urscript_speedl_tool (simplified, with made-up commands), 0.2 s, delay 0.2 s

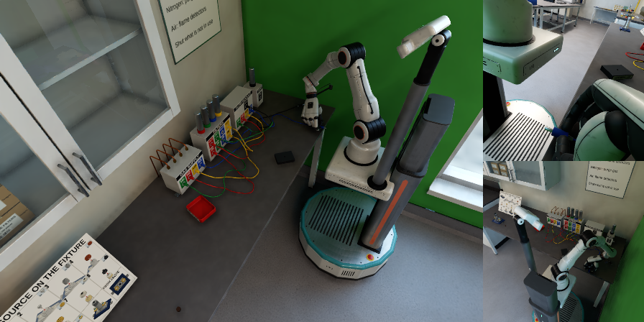R 403 1203 1350, 36 92 -17, -42 -1 -91, 0, tips 25 54 153, 26 81 155, 9 64 89, -14 60 80, -31 59 73. Base. Camera 2049, -5 73 68, 100 7 0

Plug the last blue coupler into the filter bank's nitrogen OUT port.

speedl(in_tool([-0.007, 0.097, -0.184, -0.13, 0.05, 0.54]), a=5)
rq_move(255)
set_thumb([0.004, 0.020, -0.019])
set_index([0.006, -0.016, -0.018])
set_middle([0.000, 0.000, 0.000])
set_ring([0.000, 0.000, 0.000])
set_little([0.000, 0.000, 0.000])
set_base([0.000, 0.000, 0.00])
